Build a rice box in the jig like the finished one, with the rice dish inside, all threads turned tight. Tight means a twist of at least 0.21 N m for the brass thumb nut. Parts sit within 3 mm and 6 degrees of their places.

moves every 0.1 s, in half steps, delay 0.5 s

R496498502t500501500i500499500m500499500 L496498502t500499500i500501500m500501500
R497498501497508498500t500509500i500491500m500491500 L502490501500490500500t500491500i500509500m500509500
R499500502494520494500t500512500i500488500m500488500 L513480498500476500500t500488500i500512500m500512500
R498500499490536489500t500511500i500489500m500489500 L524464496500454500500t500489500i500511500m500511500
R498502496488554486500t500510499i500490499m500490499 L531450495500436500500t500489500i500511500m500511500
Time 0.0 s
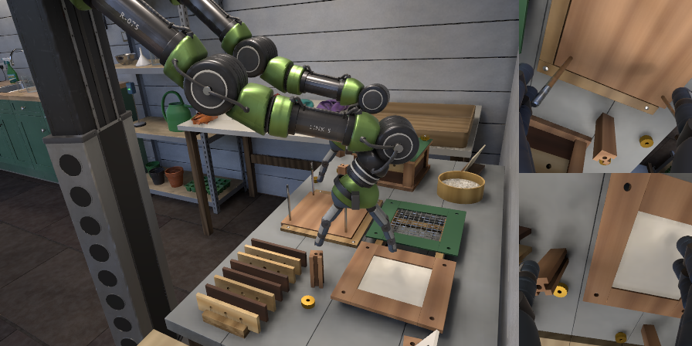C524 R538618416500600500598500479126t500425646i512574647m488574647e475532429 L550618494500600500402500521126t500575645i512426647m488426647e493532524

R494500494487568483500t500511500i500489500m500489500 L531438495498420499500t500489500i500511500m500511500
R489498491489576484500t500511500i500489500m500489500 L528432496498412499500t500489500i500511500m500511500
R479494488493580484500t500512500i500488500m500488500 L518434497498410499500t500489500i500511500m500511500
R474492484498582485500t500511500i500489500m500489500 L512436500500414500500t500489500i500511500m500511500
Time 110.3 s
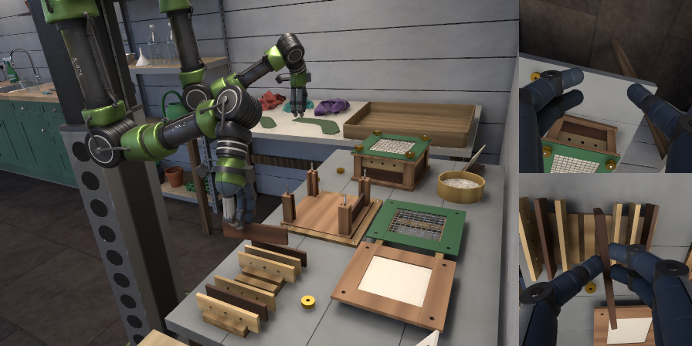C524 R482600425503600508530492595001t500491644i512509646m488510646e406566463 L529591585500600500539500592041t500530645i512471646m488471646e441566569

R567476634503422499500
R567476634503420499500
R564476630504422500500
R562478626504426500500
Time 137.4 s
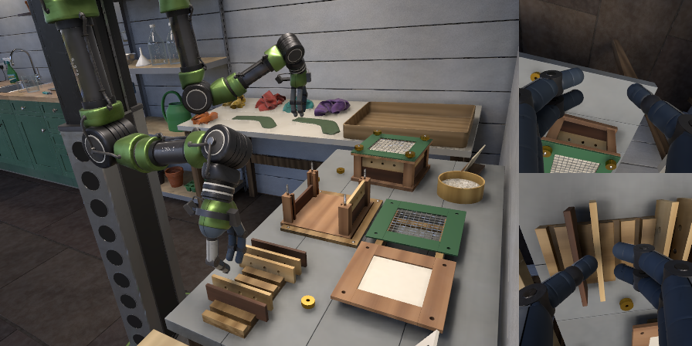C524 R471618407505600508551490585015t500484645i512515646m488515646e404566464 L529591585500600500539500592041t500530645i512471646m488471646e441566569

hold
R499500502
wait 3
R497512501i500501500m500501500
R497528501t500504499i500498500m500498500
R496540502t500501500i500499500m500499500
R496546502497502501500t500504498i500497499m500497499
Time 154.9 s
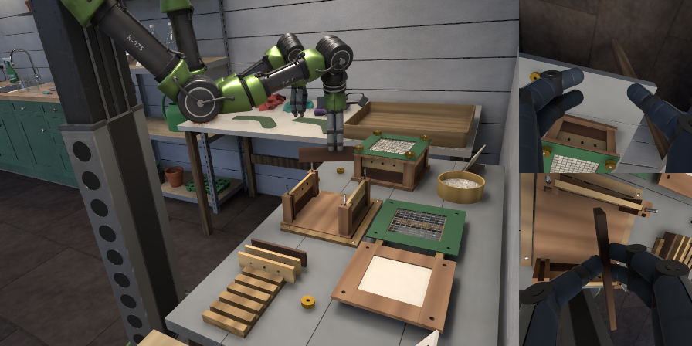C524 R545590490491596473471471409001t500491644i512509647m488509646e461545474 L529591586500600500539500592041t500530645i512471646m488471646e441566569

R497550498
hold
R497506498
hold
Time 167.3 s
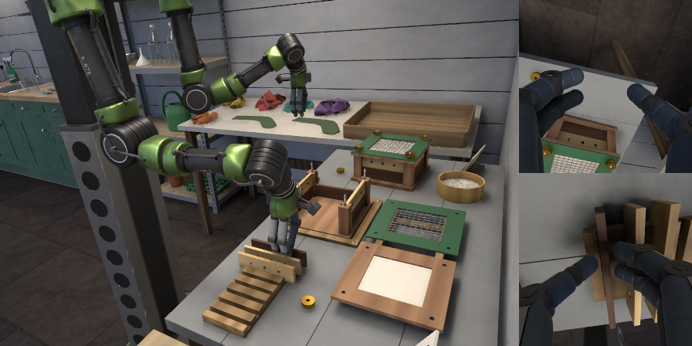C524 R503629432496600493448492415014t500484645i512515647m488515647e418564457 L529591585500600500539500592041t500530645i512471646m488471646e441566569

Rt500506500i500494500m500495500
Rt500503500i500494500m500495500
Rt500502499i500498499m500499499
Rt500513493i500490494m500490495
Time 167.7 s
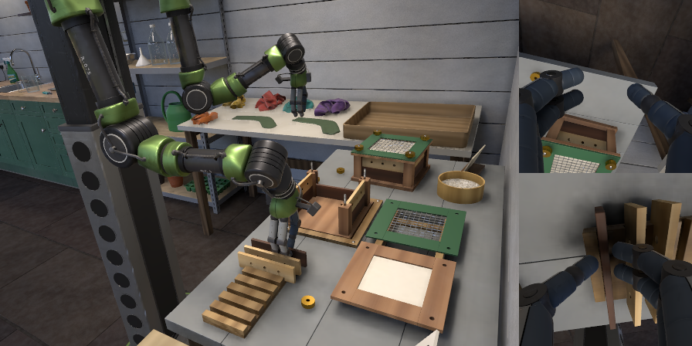C524 R503629432496600493448492415010t500486646i512512647m488513647e418564458 L529591585500600500539500592041t500530645i512471646m488471646e441566569

Rt500524486i500481490m500482491
R498496499t500530480i500475486m500476487
R498476499t500529482i500476487
R500452500t500528483
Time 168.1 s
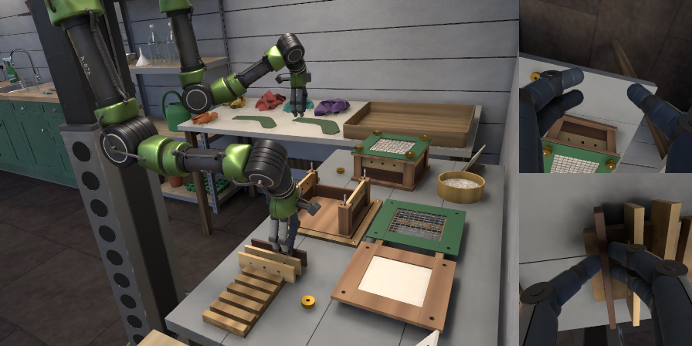C524 R503629432496600493448492415005t500488646i512509648m488510647e418564458 L529591586500600500539500592041t500530645i512471646m488471646e441566569

R499418502t500527483i500475487
R501394505m500476487
R510382515
R522386530499500502500
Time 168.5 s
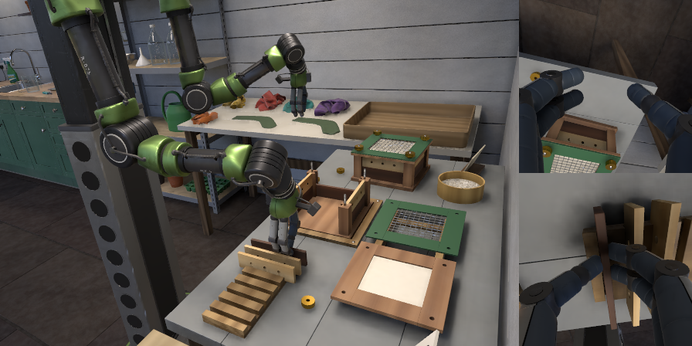C524 R503628432496600493448492415001t500491644i512509646m488509646e418564458 L529591585500600500539500592041t500530645i512471646m488471646e441566569

R542400551
R558418570
R571434587499500502500
R579444597497500501500
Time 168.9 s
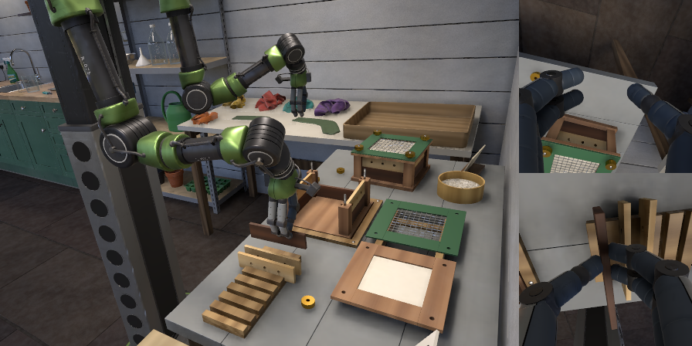C524 R503612433496600493448492415001t500491644i512509646m488509646e418564458 L529591585500600500539500592041t500530645i512471646m488471646e441566569

R579454597497500501500
R572464590497500501500
R556484574
R541510555
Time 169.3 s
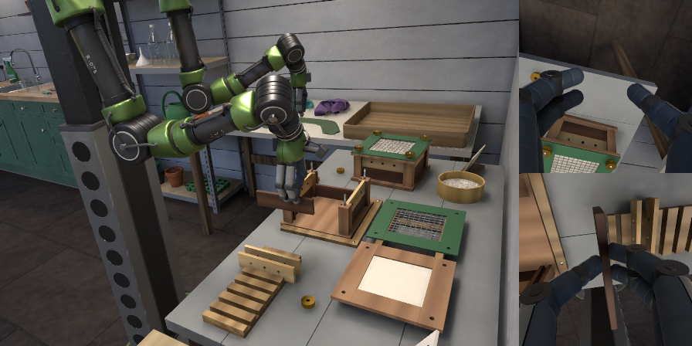C524 R512597443495600492448491415001t500491644i512509646m488509646e426563457 L529591585500600500539500592041t500530645i512471646m488471646e441566569

R526542534500500500500
R515566518
R506574509
R501566503
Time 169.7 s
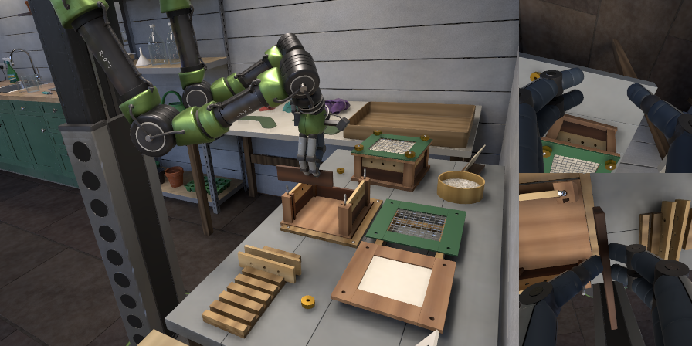C524 R525591458494599490448488415001t500491644i512509646m488509646e437559460 L529591586500600500539500592041t500530645i512471646m488471646e441566569

R497544501
hold
hold
Rt500526484i500475486
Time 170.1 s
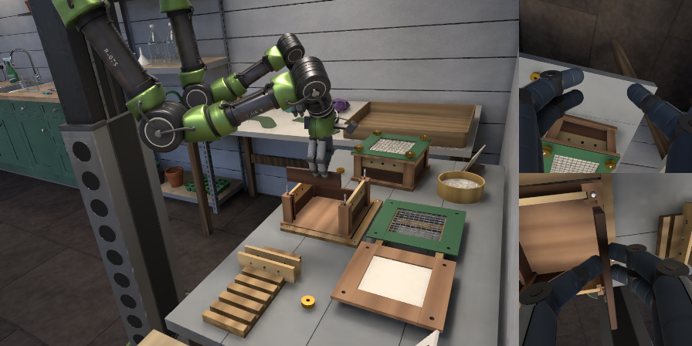C524 R529600463494599490448488415001t500491644i512509646m488509646e439559461 L529591586500600500539500592041t500530645i512471646m488471646e441566569

hold
hold
R498500499500502500500
R498502499
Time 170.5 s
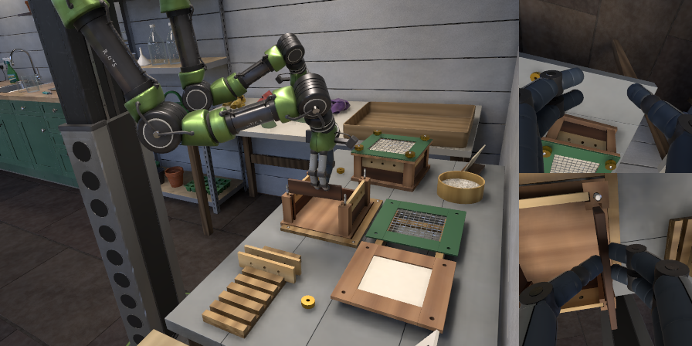C524 R529606463494599490448488415001t500491644i512509646m488509646e438559461 L529591586500600500539500592041t500530645i512471646m488471646e441566569

R501506498499504502500
R501508498499504502500
R501508498499504502500
R498508499
R498508499
R497508501
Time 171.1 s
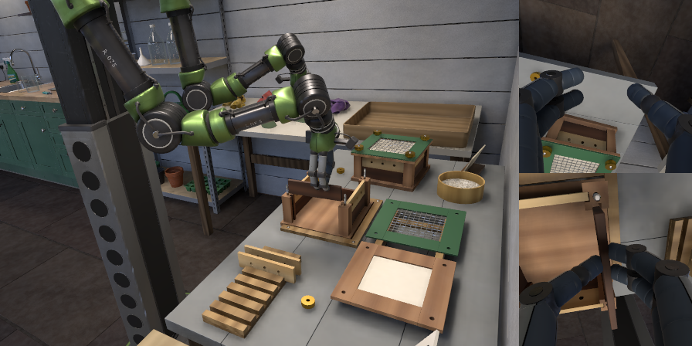C524 R529606463494599490447488416001t500491644i512509646m488509646e438559461 L529591586500600500539500592041t500530645i512471646m488471646e441566569

R497508501
R497508501
R498506499
R498504499
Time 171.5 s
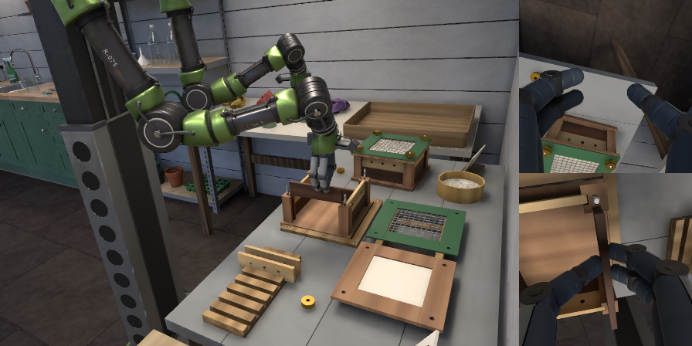C524 R530608463493599489446487417001t500491644i512509646m488509646e438559461 L529591586500600500539500592041t500530645i512471646m488471646e441566569

Rt500526485m500475486
hold
hold
R496514500
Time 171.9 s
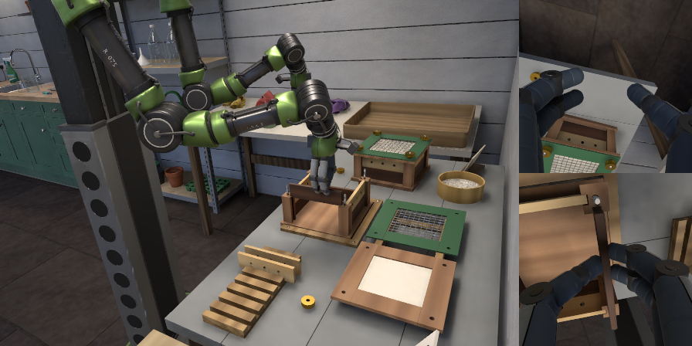C524 R530610463493599489446487417001t500491644i512509646m488509646e438559461 L529591586500600500539500592041t500530645i512471646m488471646e441566569

R496530500
R496548500
R497556501
R497560501
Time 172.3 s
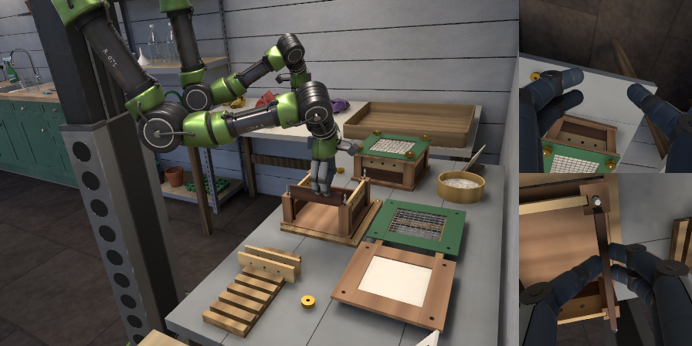C524 R530610463493599489446487417001t500491644i512509646m488509646e438559461 L529591586500600500539500592041t500530645i512471646m488471646e441566569

R498560499500500500500
R498554499
R498544499
R497526501
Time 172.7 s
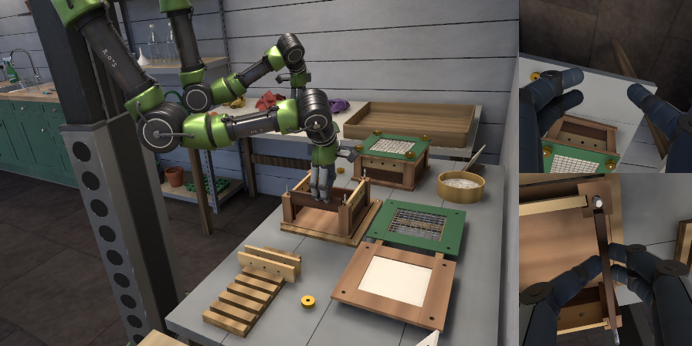C524 R529617463492599489446487417001t500491644i512509646m488509646e438559461 L529591586500600500539500592041t500530645i512471646m488471646e441566569

R497512501
hold
hold
hold
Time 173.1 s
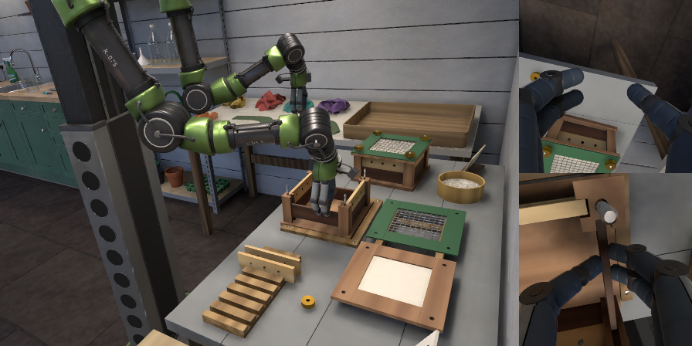C524 R530627463492599489446487417001t500491644i512509646m488509646e439559461 L529591586500600500539500592041t500530645i512471646m488471646e441566569

Rt500520489i500480490m500481490
R498498499t500507497i500493497m500493497
Rt500499500i500501500m500501500
Rt500498500i500502500m500502500
Rt500497500i500503500m500503500
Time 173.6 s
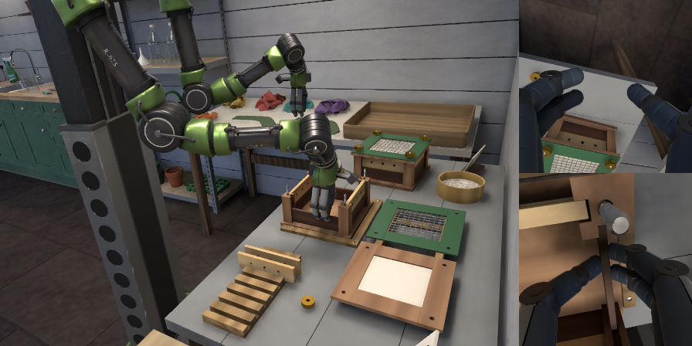C524 R530628463492599489446487417002t500490644i512509646m488509646e439559461 L529591586500600500539500592041t500530645i512471646m488471646e441566569

Ri500503500m500503500
Rt500498500
Ri500503500m500502500
Rt500498501
Rm500501500
R498494499t500498501i500501500m500501500
R498474499
R498446499
R497408501
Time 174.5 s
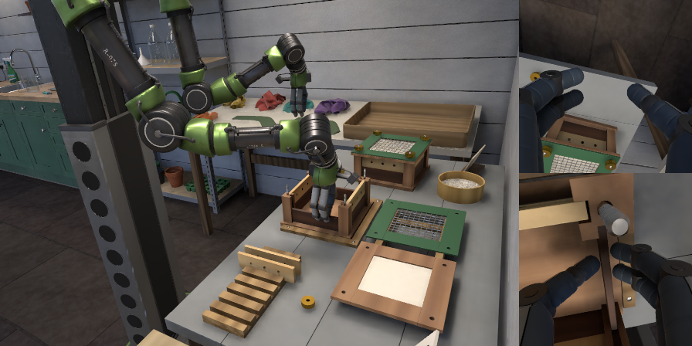C524 R530628463492599489446487417011t500486645i512514647m488514646e439559461 L529591586500600500539500592041t500530645i512471646m488471646e441566569

R497382501
R497372498
R492380493
R484408481
R473442467
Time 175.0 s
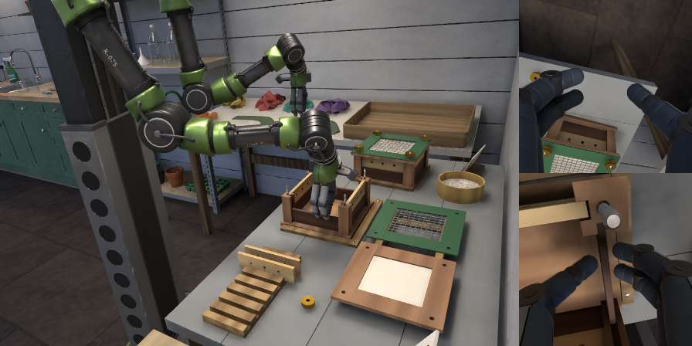C524 R530623463493599489446487417014t500484646i512515647m488515646e438559461 L529591586500600500539500592041t500530645i512471646m488471646e441566569

R456482445502498501500
R440514426
R425538408503498499500
R416550395
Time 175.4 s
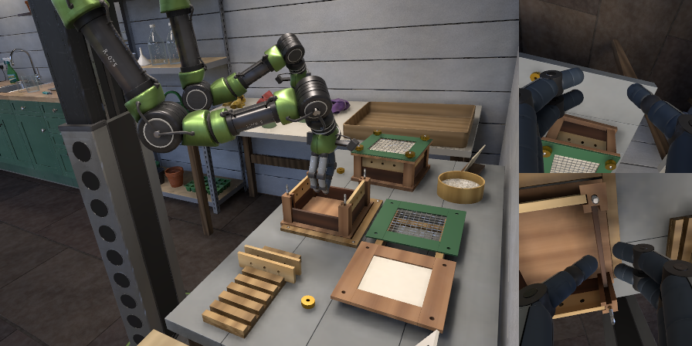C524 R529602462493599489446487417014t500484646i512515647m488515646e438559461 L529591586500600500539500592041t500530645i512471646m488471646e441566569

R410556390502498497500
R409558387
R412558391501498498500
R417554398503498499500
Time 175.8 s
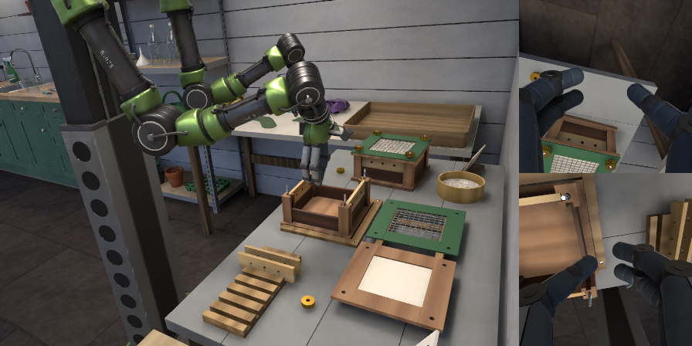C524 R522600453493599490446488416014t500484646i512515647m488515646e432561458 L529591586500600500539500592041t500530645i512471646m488471646e441566569

R430544415
R446534435
R467520461
hold
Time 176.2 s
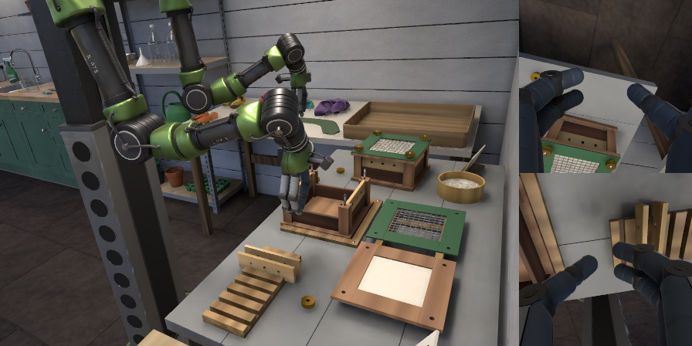C524 R507609434495599492447490416014t500484646i512515647m488515646e420564457 L529591585500600500539500592041t500530645i512471646m488471646e441566569

hold
hold
hold
R499512502
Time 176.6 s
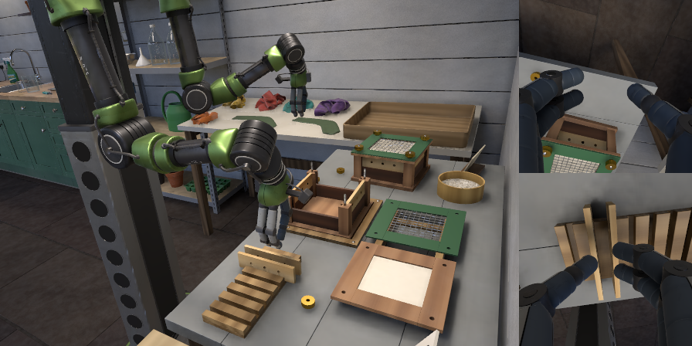C524 R496617420495600493448492415014t500484646i512515647m488515646e416564456 L529591585500600500539500592041t500530645i512471646m488471646e441566569

R500528500499500497500
R499544502
R499550502
R499546502
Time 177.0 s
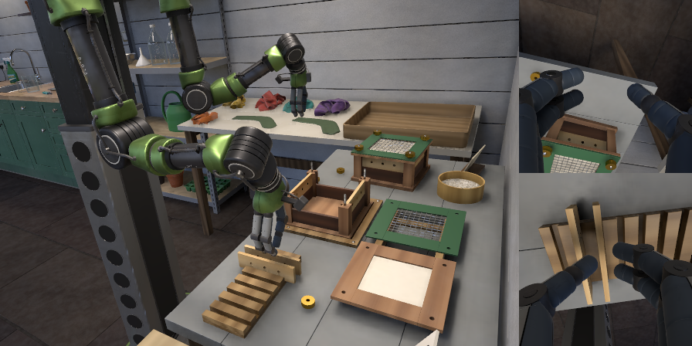C524 R495617419495600493448491415014t500484646i512515647m488515646e416564456 L529591585500600500539500592041t500530645i512471646m488471646e441566569

R499536502
R500522500
hold
hold
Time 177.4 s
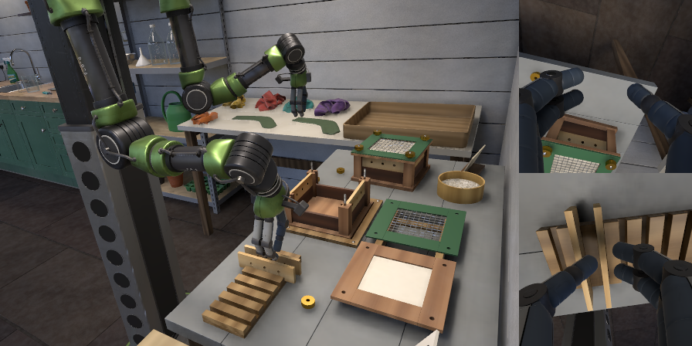C524 R495622419496600493448491415014t500484646i512515647m488515646e416564456 L529591585500600500539500592041t500530645i512471646m488471646e441566569

hold
hold
Rt500505500i500495500m500495500
hold
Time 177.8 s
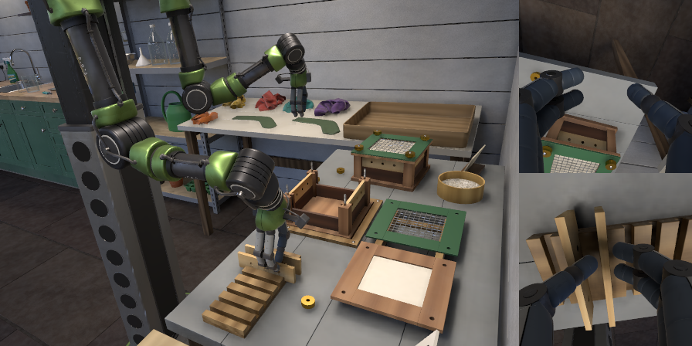C524 R495629419496600493448491415014t500484646i512515647m488515646e416564456 L529591585500600500539500592041t500530645i512471646m488471646e441566569

Rt500505500i500495500
Rt500505500i500495500m500495500
Rt500501500i500495500m500498500
Rt500511494i500491496m500492496
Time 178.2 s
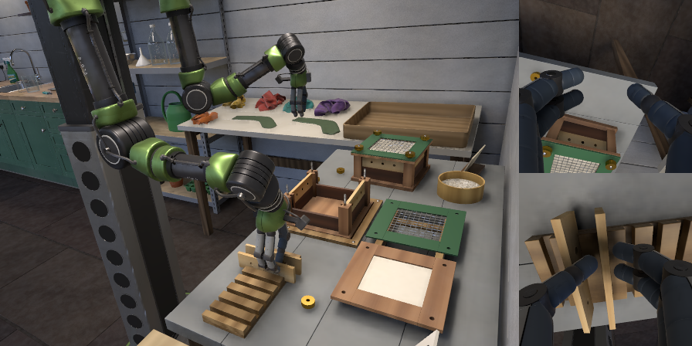C524 R495629419496600493448491415014t500484646i512515647m488515646e416564456 L529591585500600500539500592041t500530645i512471646m488471646e441566569

R497500501t500523487i500483491m500483491
Rt500531480i500477486m500476487
R497486501t500529482m500477488
R497464501i500477487
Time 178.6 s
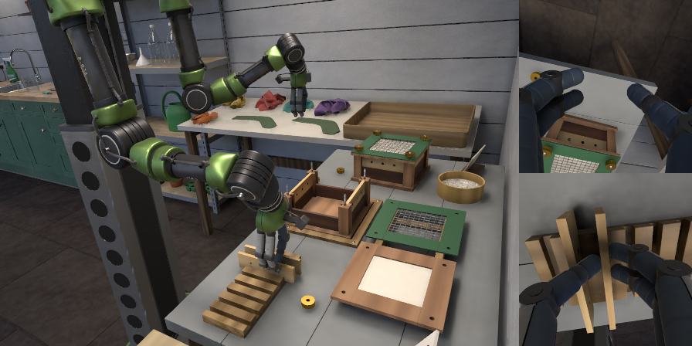C524 R495629419496600493448491415005t500488646i512511647m488511647e416564456 L529591585500600500539500592041t500530645i512471646m488471646e441566569

R499434502
R501404503
R507386511
R516384524
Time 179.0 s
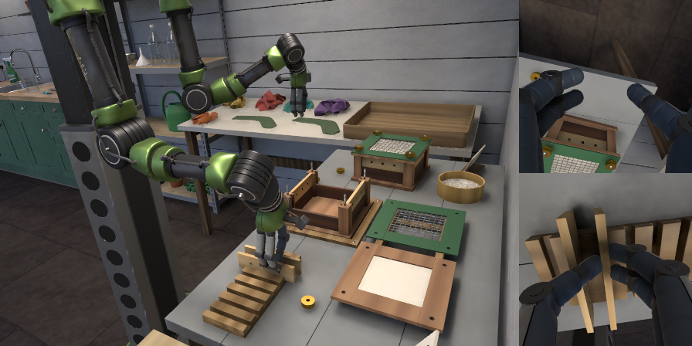C524 R495629419496600493448491415002t500491644i512509646m488510646e416564456 L529591585500600500539500592041t500530645i512471646m488471646e441566569

R531398545499500502500
R547416566
R563436585
R574450601499500502500
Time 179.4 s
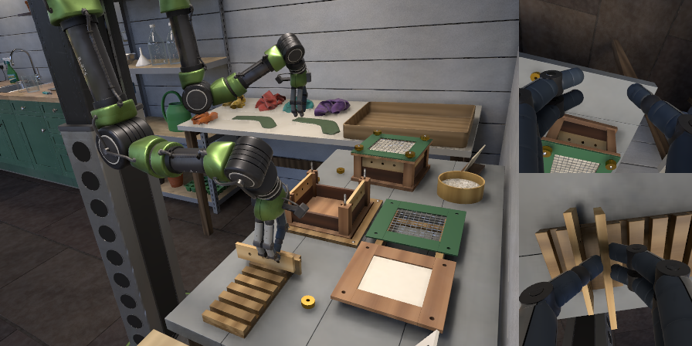C524 R495617419496600492448491415001t500491644i512509646m488510646e416564456 L529591585500600500539500592041t500530645i512471646m488471646e441566569

R582458608497502501500
R586462613
R583464611
R579468606498500499500
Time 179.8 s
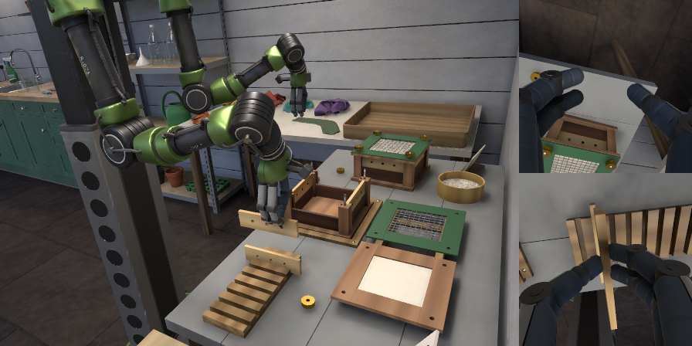C524 R501600427496600492448490415001t500491644i512509646m488510646e421563456 L529591585500600500539500592041t500530645i512471646m488471646e441566569

R566480591
R553500571
R536528549500500500500
R522558530
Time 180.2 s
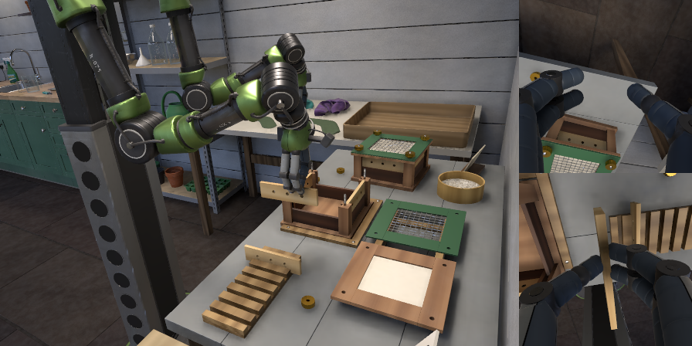C524 R514594443494599490447489416001t500491644i512509646m488510646e428562457 L529591585500600500539500592041t500530645i512471646m488471646e441566569

R511574516
R504574505
R499556502t500527483i500476487m500476487
R496532500
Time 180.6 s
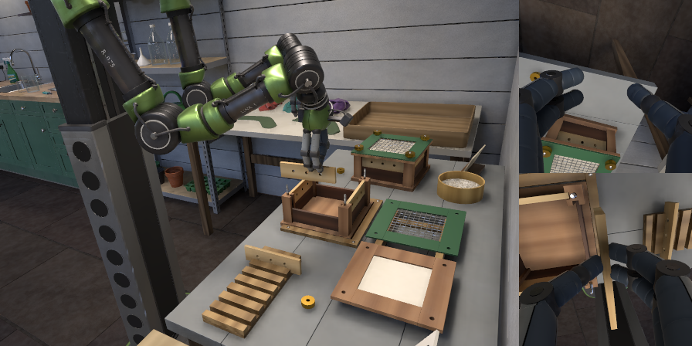C524 R527591460494599489447488416001t500491644i512509646m488510646e439558461 L529591586500600500539500592041t500530645i512471646m488471646e441566569

hold
hold
R498500499
hold
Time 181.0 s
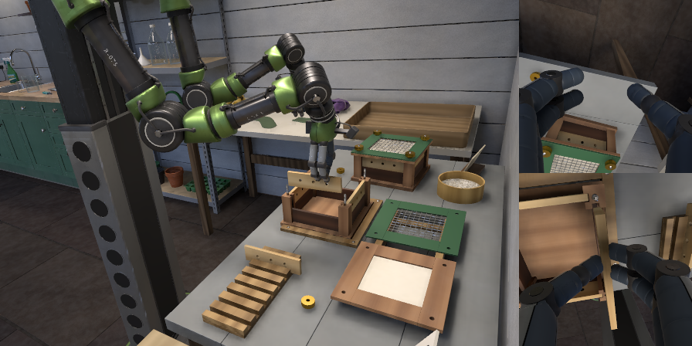C524 R530603463494599489447487416001t500491644i512509646m488510646e438559461 L529591586500600500539500592041t500530645i512471646m488471646e441566569

hold
hold
R498500499
R498504499502502501500
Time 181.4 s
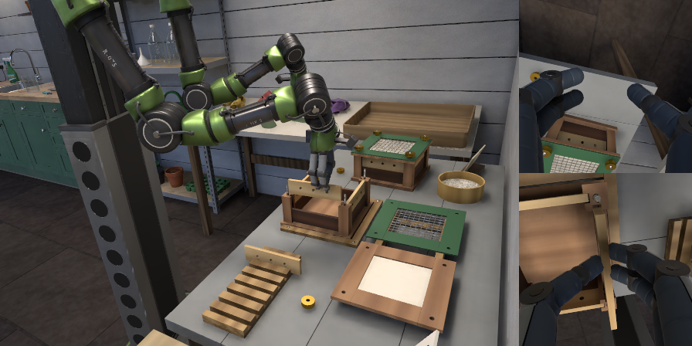C524 R530606463494599489447488416001t500491644i512509646m488510646e438559461 L529591586500600500539500592041t500530645i512471646m488471646e441566569

R501506498501502503500
R501508498501502503500
R501508498
R498508499
R497508501
R496508500
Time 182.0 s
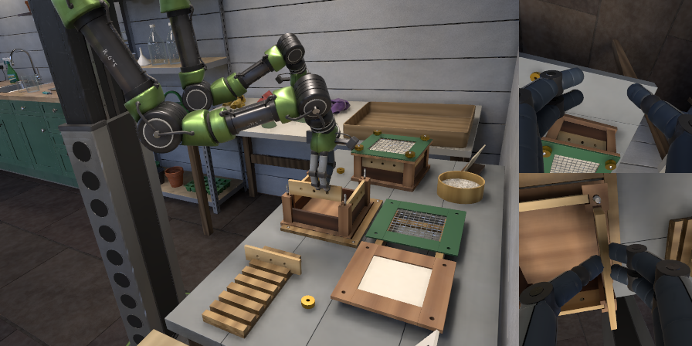C524 R530607463494599490447488416001t500491644i512509646m488510646e438559461 L529591586500600500539500592041t500530645i512471646m488471646e441566569

R496508500t500527484
R498506499
R498504499
hold
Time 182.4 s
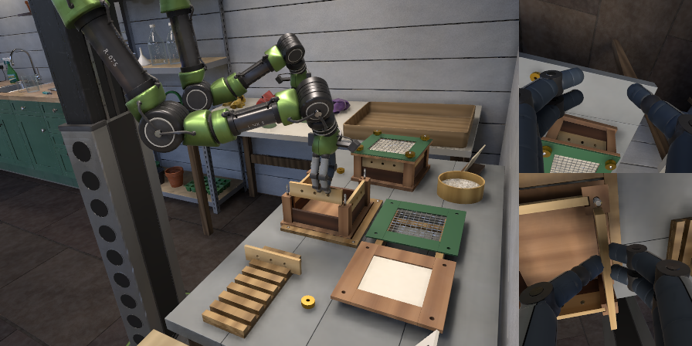C524 R530608463493599490447487416001t500491644i512509646m488510646e439558461 L529591586500600500539500592041t500530645i512471646m488471646e441566569

hold
hold
R497516501
R497534501
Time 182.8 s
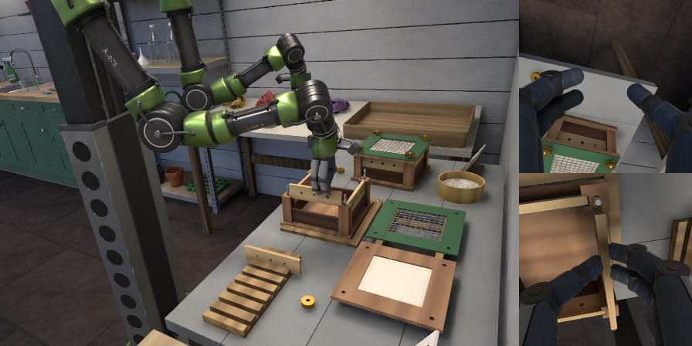C524 R530609463493599490447487416001t500491644i512509646m488510646e439559461 L529591586500600500539500592041t500530645i512471646m488471646e441566569

R497546501502500501500
R497544501
R498530499
hold
hold
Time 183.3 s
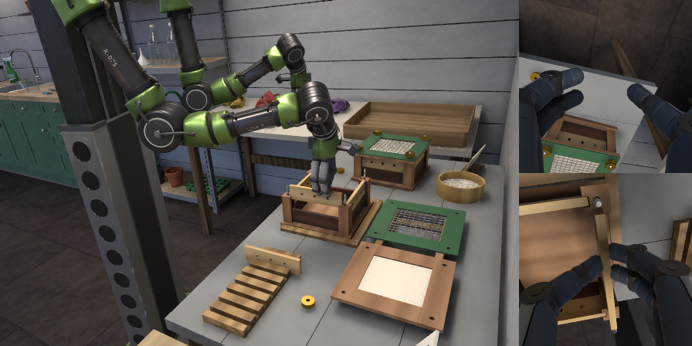C524 R530612463493599490447487416001t500491644i512509646m488510646e438559461 L529591586500600500539500592041t500530645i512471646m488471646e441566569

hold
Rt500520489i500481490m500481490
Rt500507497i500493497m500493497
Rt500499500i500501500m500501500
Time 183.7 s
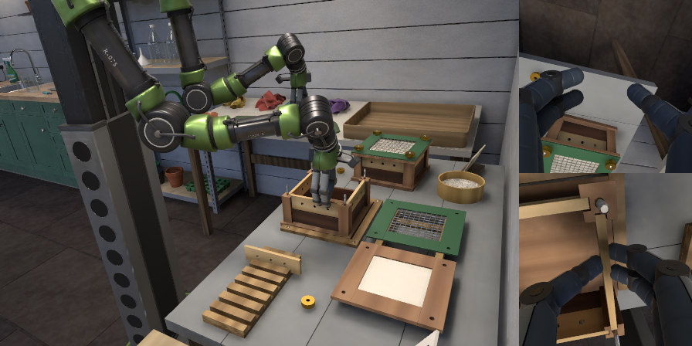C524 R530618463492599490447488416001t500491644i512509646m488510646e439559461 L529591586500600500539500592041t500530645i512471646m488471646e441566569

Rt500498500i500502500m500502500
Rt500497500i500503500m500503500
Ri500503500m500503500
hold
Rt500499500i500502500
Rt500498500i500502500m500501500
Rt500498501m500501500
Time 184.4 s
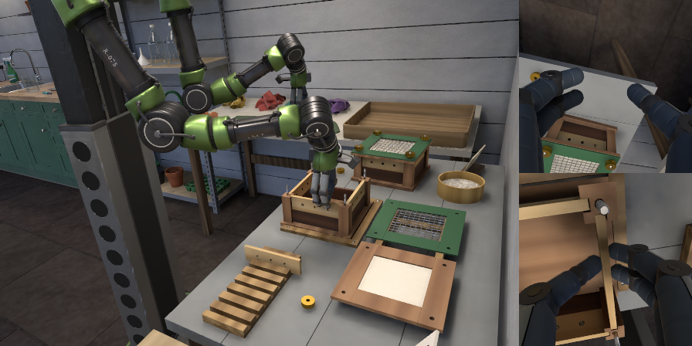C524 R530618463492599490447488416008t500487644i512512646m488512646e439559461 L529591586500600500539500592041t500530645i512471646m488471646e441566569

R497494501t500498501
R497474501
R497450498t500499500
R497418498
R496402495
R490406489
R482428480
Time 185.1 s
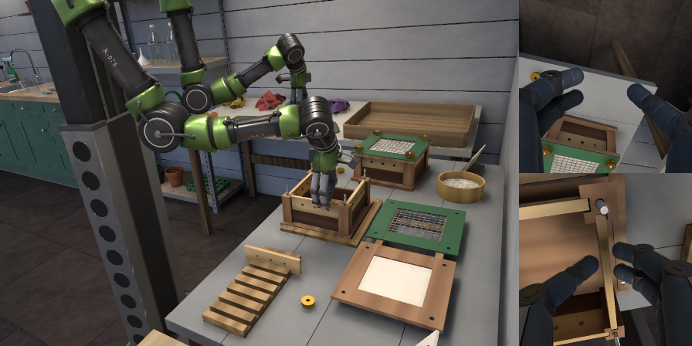C524 R530618463492599490447488416014t500484645i512515646m488515646e439559461 L529591586500600500539500592041t500530645i512471646m488471646e441566569

R468464464501500498500
R453496446
R435526426
R424546410503498499500
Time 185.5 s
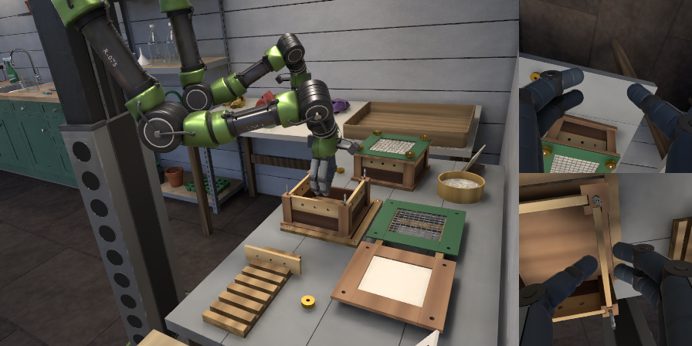C524 R530605462493599490447488416014t500484645i512515646m488515646e439558461 L529591586500600500539500592041t500530645i512471646m488471646e441566569

R415560402
R414564399502498497500
R416564400
R419560406501498498500
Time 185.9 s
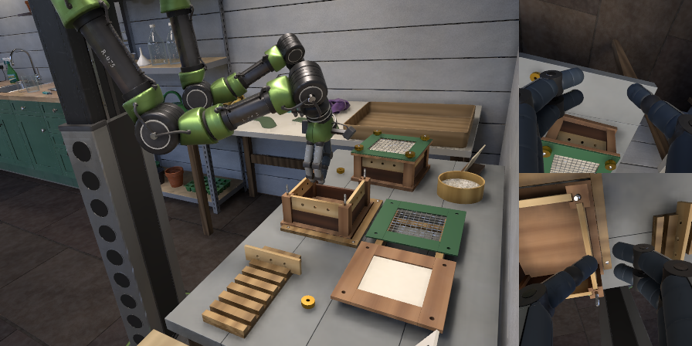C524 R524599456493599491446489416014t500484645i512515646m488515646e434560459 L529591586500600500539500592041t500530645i512471646m488471646e441566569

R433548422
R447536440
R470520465500500500500
R484510483
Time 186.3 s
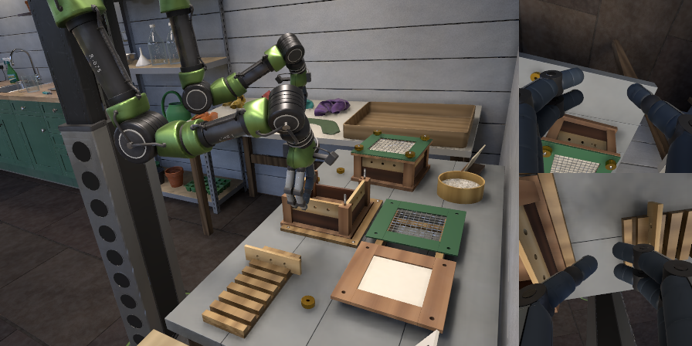C524 R510609439495600492447491416014t500484645i512515646m488515646e422563457 L529591585500600500539500592041t500530645i512471646m488471646e441566569

hold
R497500501
hold
hold
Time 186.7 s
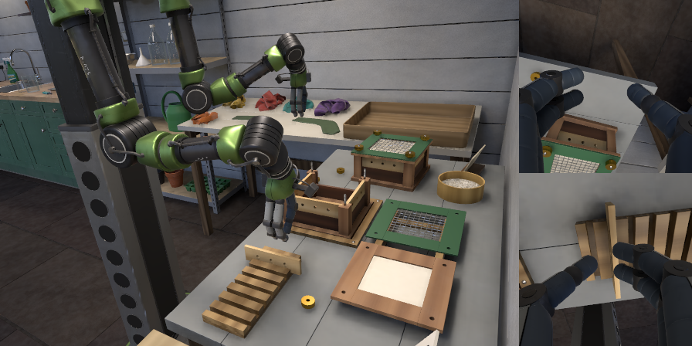C524 R500617427495600493448492415014t500484645i512515646m488515646e417564457 L529591585500600500539500592041t500530645i512471646m488471646e441566569

R499512502t500502500i500499500m500499500
R499528502t500505498i500496499m500496499
R499542502t500502500i500498500m500499500
R499548502498498499500t500499500i500500501
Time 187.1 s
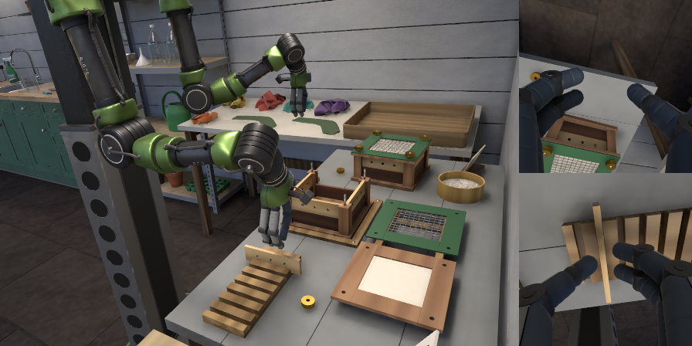C524 R499618425495600493448492415014t500484645i512515646m488515646e417564457 L529591585500600500539500592041t500530645i512471646m488471646e441566569

R499544502t500498501
R499536502i500501500
R500522500
Rm500501500
